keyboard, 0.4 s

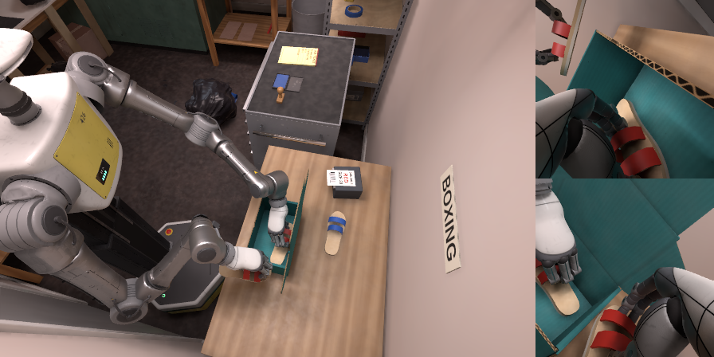R -99 919 221, 2 99 -13, 100 -2 -1, 41, tips 14 23 133, 25 80 135, 7 80 135, -11 74 132. L 3 1046 376, 36 92 -14, 33 2 94, 46, tips 13 -18 134, 25 -80 135, 6 -81 135, -11 -83 131. Base. Camera 1083, -5 85 52, 100 6 0

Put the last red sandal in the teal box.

R> d1 r2 w1 x15 thumb -1 -1 0 middle 0 -1 0 ring 1 1 0 L> d4 w7 q5 x13 thumb -1 8 1 index 0 -3 1 middle 1 -3 1 ring 0 -2 0
